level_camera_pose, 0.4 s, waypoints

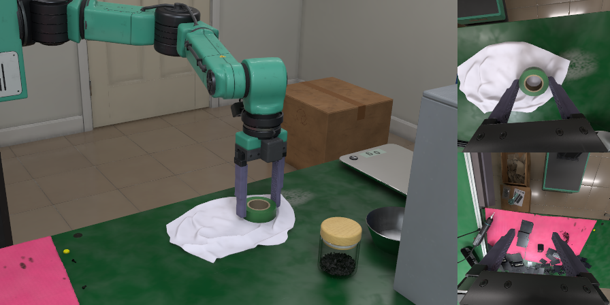R -580 256 677, 0 100 0, 85 0 53, 80. L 62 502 944, 0 100 0, 85 0 53, 62. Camera 523, 1 39 92, 100 -2 0
R355564419500600500585500553080 L515626486500600500585500553062

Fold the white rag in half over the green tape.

L515624486500600500585500553076
